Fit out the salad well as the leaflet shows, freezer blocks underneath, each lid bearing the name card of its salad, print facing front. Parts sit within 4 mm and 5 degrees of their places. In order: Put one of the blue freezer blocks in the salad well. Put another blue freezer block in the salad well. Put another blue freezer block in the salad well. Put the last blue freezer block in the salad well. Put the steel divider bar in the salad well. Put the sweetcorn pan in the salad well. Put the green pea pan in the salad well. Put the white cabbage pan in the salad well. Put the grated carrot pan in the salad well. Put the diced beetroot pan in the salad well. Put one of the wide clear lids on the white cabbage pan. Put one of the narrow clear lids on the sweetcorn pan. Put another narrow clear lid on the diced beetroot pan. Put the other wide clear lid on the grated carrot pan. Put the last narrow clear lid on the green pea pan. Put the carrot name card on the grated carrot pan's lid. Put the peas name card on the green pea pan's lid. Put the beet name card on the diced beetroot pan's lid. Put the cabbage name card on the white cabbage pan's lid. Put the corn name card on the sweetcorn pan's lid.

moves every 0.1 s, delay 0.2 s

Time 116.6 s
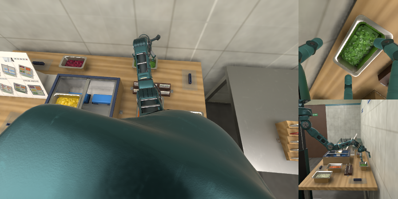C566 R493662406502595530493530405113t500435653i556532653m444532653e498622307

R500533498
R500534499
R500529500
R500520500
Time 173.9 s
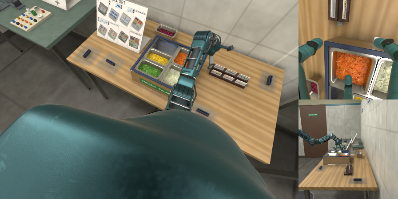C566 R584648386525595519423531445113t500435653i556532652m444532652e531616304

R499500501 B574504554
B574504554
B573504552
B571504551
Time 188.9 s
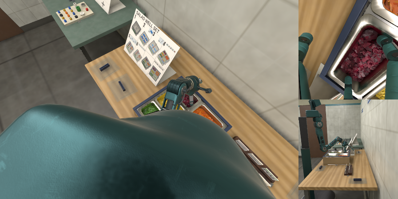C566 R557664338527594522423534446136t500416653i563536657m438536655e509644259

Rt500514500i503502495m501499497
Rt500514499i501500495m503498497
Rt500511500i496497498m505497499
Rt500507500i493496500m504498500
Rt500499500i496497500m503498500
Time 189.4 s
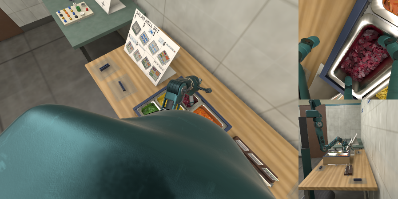C566 R557664338527594521423534446125t500430653i563537653m440535652e509644259

Rt500499500i496498500
Rt500500499
Rt500503500
Rt500505501i493496501m508496501
R500494500t500501500i499500500m501500500
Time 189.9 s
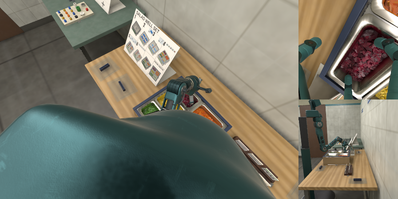C566 R557664338527594521423534446115t500433652i557533653m444533652e509644260

R500485500
R500478500
R499478500m498501500
R499484501
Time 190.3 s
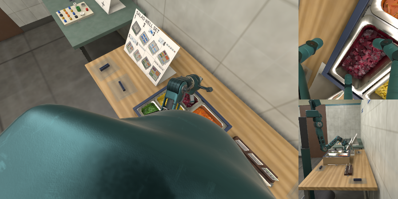C566 R557660338527594521423534446111t500435652i555532653m445531653e510644261

R500492501
R500498500
hold
hold
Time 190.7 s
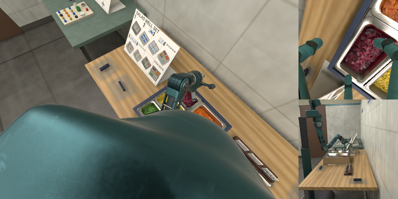C566 R557655338527594521423534446113t500435652i556532653m444532653e511644264

R495493504500500501500t500507500i496497500m504497500
R489486510500500502500t500513500i491495500m509495500
R477487519499500503500t500512500i490494500m510494500
R466494525498501505500i490494500m510494500
R456500529498501506500t500504500i490494500m510494500
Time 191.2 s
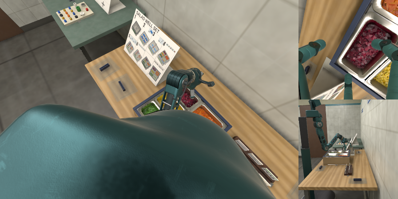C566 R554651341526594521423533446098t500444652i550529653m450529653e511643267

R452503528498501506500t500503500i490494500m510494500
R450505526499501506500t500505500i490494500m510494500
R449505523499501506500t500509500i489494500m510494500
R448504520499500506500t500512500i489494500m511494500
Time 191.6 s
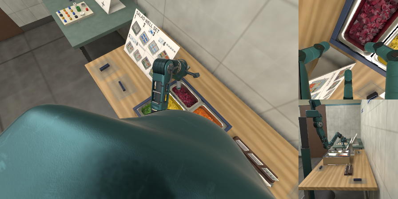C566 R536652352519597518420526446076t500450652i539522653m461522653e508640278

R447504517498500506500t500512500i489494500m511494500
R446505515498501506500t500512500i495497500m505497500
R446504512499501506500t500511500i496498500m505497500
R445504509499500506500t500507498i490494496m510494496
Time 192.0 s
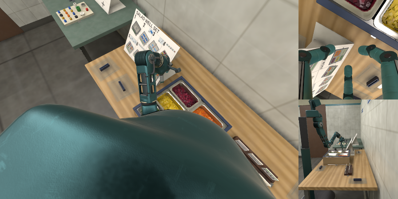C566 R514654360511598516418518446049t500463652i526515653m473515653e501637285

R444504507499500505500t500501500i498499500m502499500
R445504505499501505500t500502500i497498499m503498499
R445504503499501505500t500511497i489494495m511494495
R444505500499501505500t500501501i503501501m498501501
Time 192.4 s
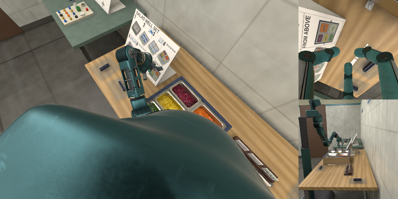C566 R491656364505599514416512447035t500471652i521512651m479512651e493633291

R444508498499500505500t500499501
R447513496499500505500
R450519495499500505500
R459526494499501504500m498501500
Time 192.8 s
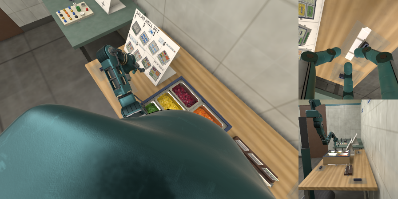C566 R468658363498599513415505448034t500473652i521512652m479512652e483629293

R469530495500500503500
R483528497500500502500
R493521498
R498511499
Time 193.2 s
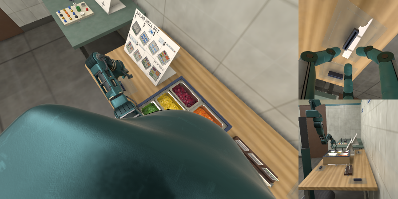C566 R453669361494599512414501448038t500473652i523514653m477514652e477627292

hold
hold
hold
R501510500
R502521500500500501500
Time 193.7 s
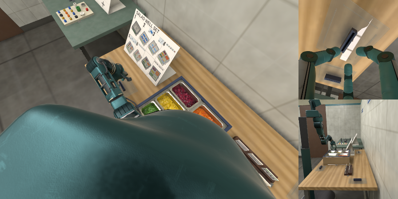C566 R451673361493599512414500448038t500473652i523514653m476514652e477628291

R502530500
R501531500
R500527500
R500518500
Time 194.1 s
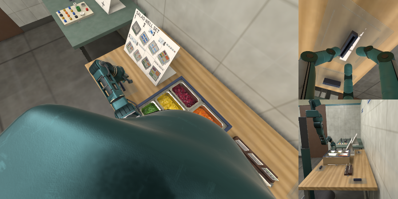C566 R452680361492599512414500448038t500473652i523514653m476514652e478629290

R500509500
hold
hold
Rt500503500i498499500m502499500
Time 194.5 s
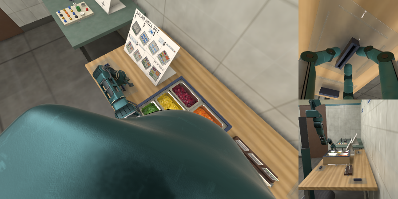C566 R452689361492599512414500448038t500473652i523514652m476514652e478629290

Rt500508500i493496500m507496500
Rt500504500i498499500m503499500
Rt500504498i494496498m506497498
Rt500508496i489494495m510494495
Rt500513495i484491493m515491493
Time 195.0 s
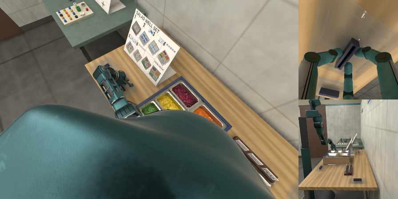C566 R452689361492599512414500448028t500478653i519511652m480511652e478629290

Rt500511496
Rt500511496i491495496m509495496
Rt500512495i493496496m506496497
Ri494496496
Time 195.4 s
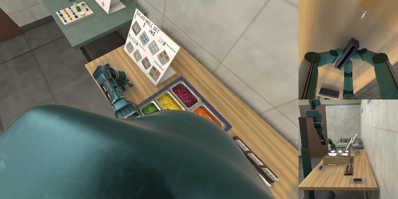C566 R452689361492599512414500448016t500480652i512507650m487507649e478629290

R500498500i494495497m505496497
R500492500i494495497m505495497
R500484500i494495497m505495497
R498471503t500513494i495495496m505495497
R496459506500499500500i495494496m504495497
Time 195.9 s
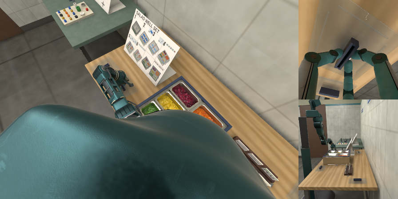C566 R452688361493599512414500448016t500479652i512507650m488507649e478629290

R493449510500498500500i495494496m504495497
R491446512500498500500i496494497m504494497
R490444513500498500500i496494497m504494497
R491444513500497500500i496493497m504494497
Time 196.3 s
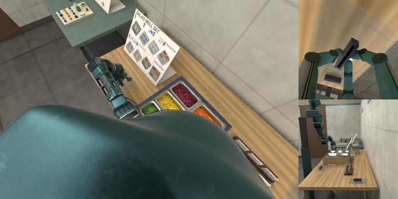C566 R450673363492599512415500447016t500479652i512507650m488507649e476626293

R491444512500497500500i496493497m503494497
R491444512500498500500i496493497m503493498
R491444512499498500500i497493497m503493498
R492444513499497499500t500514494i497493497m503493498
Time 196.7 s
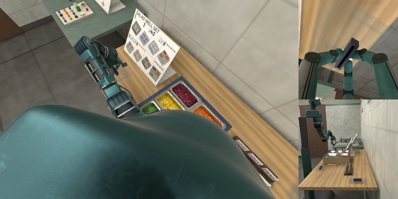C566 R447650368492599512417500444016t500479652i512507650m488507649e471617301

R497445515i497493497m503493497
R504448517t500513494i497493497m503493497
R521459520i497492497m502493497
R537471521501501500500i497492497m502493497
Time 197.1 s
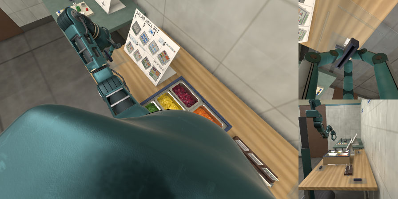C566 R444627374492599511419500442016t500480652i512507650m487507650e465603310

R550485520501503500500i498492498m502493498
R555493517501504500500i498492498m502493498
R557499513500504500500i498492497m501493498
R557500511500503500500t500514493i498492497m501492498
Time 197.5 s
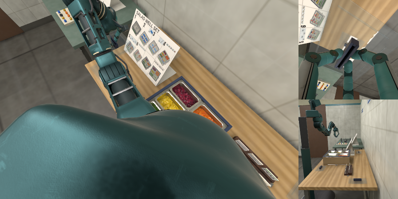C566 R456614382492599512418500443016t500480652i512507650m487507649e471596317

R557500508501503499500i498492497m501492498
R557501505501504499500t500513494i499492498m501492498
R557501502500504499500i499492498m501492498
R558500501500504499500i499492498m501492498
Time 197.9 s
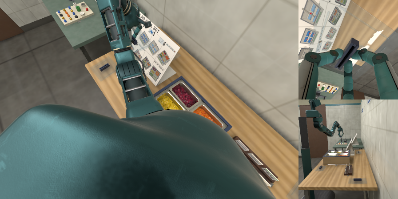C566 R480614387493599513415501447016t500480652i512507650m487507650e484599321

R558501498500504499500i499492498m501492498
R557501495500504499500i499492498m501492498
R557500493500504499500i499492497m501492498
R556500491501505499500t500513493i499492497m501492498
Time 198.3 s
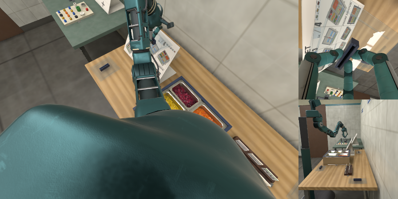C566 R503615387495599513412502452016t500480652i513507650m487507650e497602322

R556501488501505500500i499492498m501492498
R556501485500504500500i499492498m501492498
R555500482500504499500i499492498m501492498
R554500480500504499500i499492498m501492498
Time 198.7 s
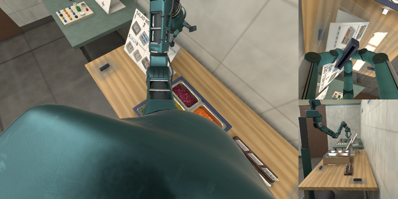C566 R526615384496599514409502458016t500480651i513507649m487507650e510605321

R553500478500504499500i499492498m501492498
R552500476500504499500i499492498m501492498
R550501473500504499500i499492498m501492498
R549501470500505499500i499492498m501492498
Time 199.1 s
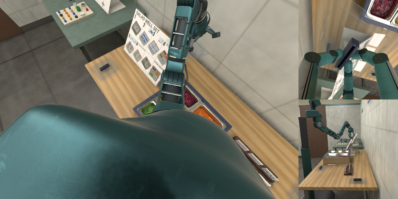C566 R549616376497599514407503463016t500480651i513507650m487507650e523607317

R548501468500505500500i499492498m501492498
R547501466500504500500i499492498m501492498
R545501463500504499500i499492498m501492498
R543500462500504499500i499492498m501492498
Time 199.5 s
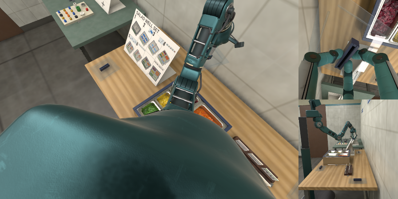C566 R569616364499599515405504469016t500480651i513507650m487507650e535610311

R540500460500505499500i499492498m501492498
R539501458500505499500i499492498m501492498
R537501456500505499500i499492498m501492498
R535500454500505500500i499492498m501492498
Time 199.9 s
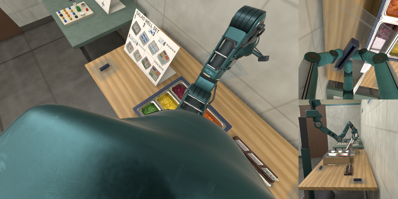C566 R587616349501599515403504475016t500480651i513507650m487507650e545612303

R532501452500504500500i499492498m501492498
R529502450500504499500i499492498m501492498
R524504449500505499500i499492498m501492498
R520506447499505499500i499492498m501492498
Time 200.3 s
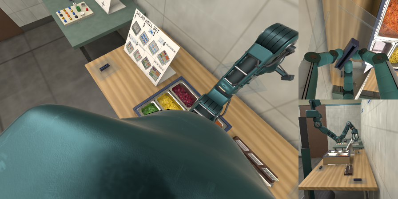C566 R601617330502599515402505481016t500480651i513507650m487507650e554615292

R513511446499505499500i499492498m501492498
R507515446500504500500i499492498m501492498
R497522450500504500500i499492498m501492498
R489528454i499492498m501492498
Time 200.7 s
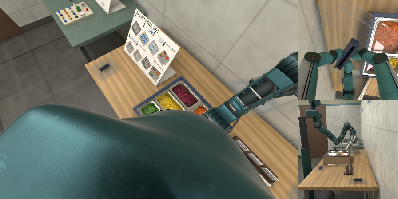C566 R610620309504599514401506488016t500480651i513507650m487507650e559619280

R479535464499502499500i499492498m501492498
R473539473i499492498m501492498
R470539482500501500500i499492498m501492498
R472536487i499492498m501492498
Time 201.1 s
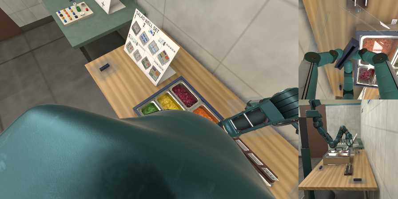C566 R606631290505599515401507492016t500480651i513507650m487507650e551630267

R478527492i499492498m501492498
R485518495i499492498m501492498
R493509498i499492498m501492498
Ri499492498m501492498
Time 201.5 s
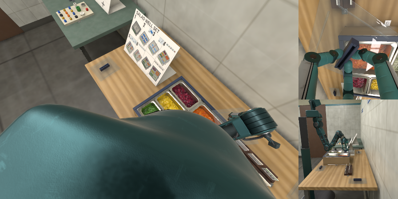C566 R595645284506599515400507493016t500480651i513507650m487507650e534640259

Ri499492498m501492498
Ri499492498m501492498
Ri499492498m501492498 B499500501
Ri499492498m501492498 B494500507
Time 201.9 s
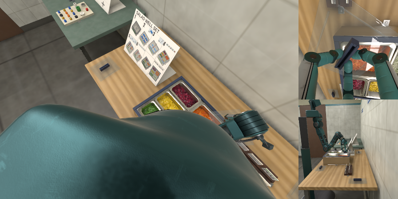C566 R593648283506599515401507493016t500480651i513507650m487507650e531641258

Ri499492498m501492498 B485500520
Ri499492498m501492498 B473499536
R497498498i499492498m501492498 B462498551
Ri499492498m501492498 B453497562
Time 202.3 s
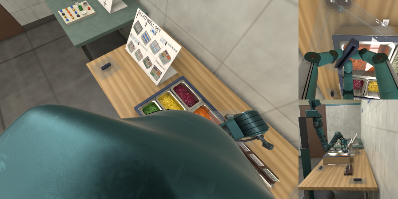C566 R593648283505599514400506492016t500480651i513507650m487507650e530641257

Ri499492498m501492498 B446497569
Ri499492498m501492498 B441496575
Ri499492498m501492498 B440496578
Ri499492498m501492498 B441496578
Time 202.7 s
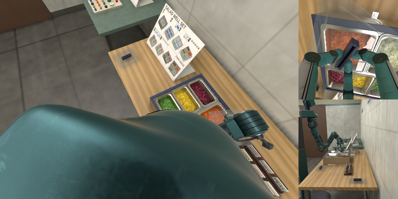C566 R593648283505599514400507493016t500480651i513507650m487507650e531641258

R500500500i499492498m501492498 B444496573
Ri499492498m501492498 B449497567
Ri499492498m501492498 B457497555
Ri499492498m501492498 B466498543
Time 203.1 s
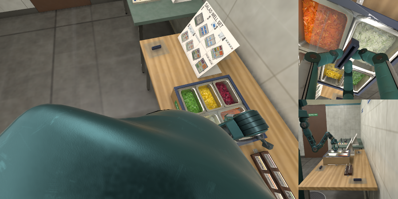C566 R593648284506599514401507493016t500480651i513507650m487507650e531641258

R503501501i499492498m501492498 B477499529
R503501501i499492498m501492498 B489499512
Ri499492498m501492498
Ri499492498m501492498
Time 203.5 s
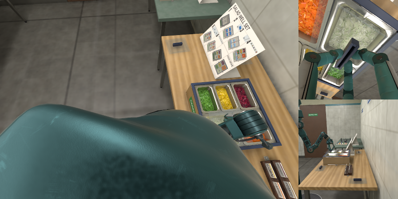C566 R593648284506599515401507493016t500480651i513507650m487507650e532641259

R501500501i499492498m501492498
Ri499492498m501492498
Ri499492498m501492498
R499499499i499492498m501492498
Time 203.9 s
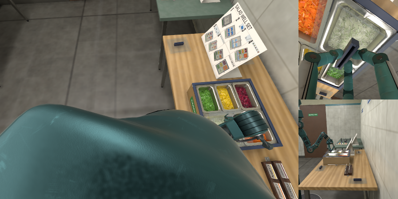C566 R593648283505599514400507493016t500480651i513507650m487507650e531641257

Ri499492498m501492498
Ri499492498m501492498
Ri499492498m501492498
Ri499492498m501492498
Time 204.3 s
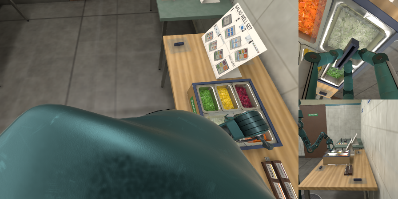C566 R593648283506599515400507493016t500480651i513507650m487507650e531641258

R499502500i499492498m501492498
R499509500i499492498m501492498
R498516501i499492498m501492498
R499517500i499492498m501492498
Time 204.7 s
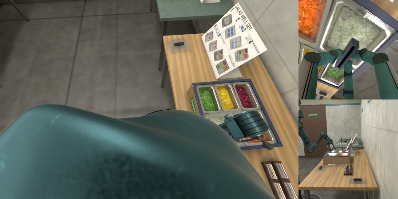C566 R593648283506599515400507493016t500480651i513507650m487507650e531641258

R499514500500499500500i499492498m501492498
Ri499492498m501492498
R500502500i499492498m501492498
Ri499492498m501492498
